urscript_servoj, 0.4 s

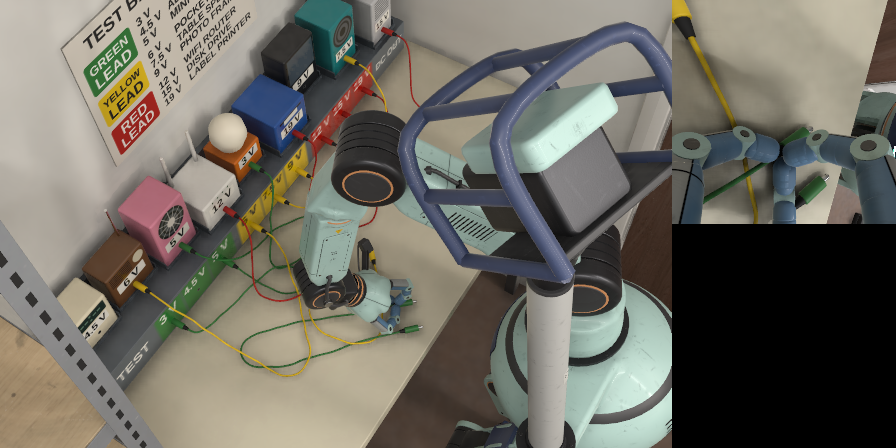R joints -25 43 120 151 -45 57, 266 59 9, -31 -48 -82, -95 14 28, 5, tips 0 -13 131, 7 4 130, -9 5 131. Torso joints 287. Base. Camera -158 716 1541, 34 -41 -84, -83 -55 -7
servoj([-0.4436, 0.7472, 2.1017, 2.6363, -0.7914, 0.9934])
rq_move(246)
set_thumb([0.000, -0.013, 0.131])
set_index([0.007, 0.004, 0.130])
set_middle([-0.009, 0.005, 0.131])
set_torso([0.287])
set_base([0.000, 0.000, 0.0000])

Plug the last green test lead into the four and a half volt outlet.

servoj([-0.4480, 0.6725, 2.1237, 2.6653, -0.8430, 0.9556])
rq_move(251)
set_thumb([0.000, -0.012, 0.131])
set_index([0.006, 0.004, 0.130])
set_middle([-0.008, 0.004, 0.130])
set_base([0.000, 0.000, -0.0001])
